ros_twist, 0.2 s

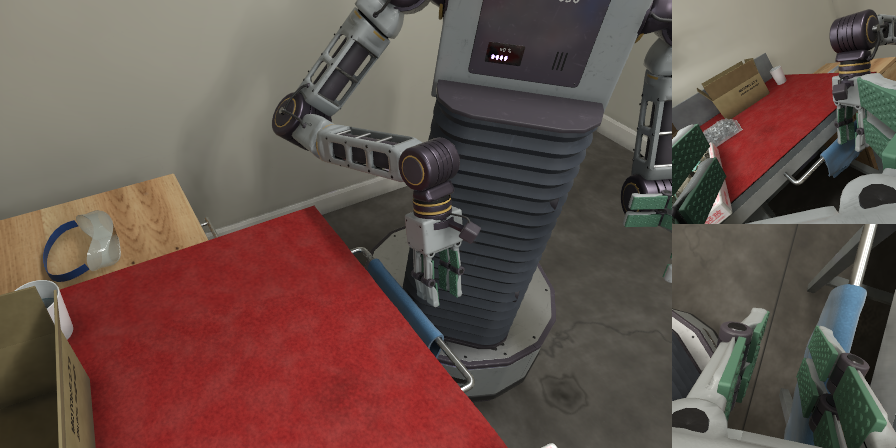R 479 -77 739, 27 25 -93, 70 -71 1, 37. L 515 168 970, 21 -97 -9, -97 -20 -15, 112. Camera 1093 -110 1412, -72 -19 -67, -28 96 2

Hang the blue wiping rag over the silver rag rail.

right_twist: {linear: {x: 0.007, y: 0.040, z: 0.172}, angular: {x: 0.00, y: 0.03, z: 0.00}}
right_gripper: {position: 0.071}
left_twist: {linear: {x: 0.000, y: 0.000, z: 0.000}, angular: {x: 0.00, y: 0.00, z: 0.00}}
left_gripper: {position: 0.112}
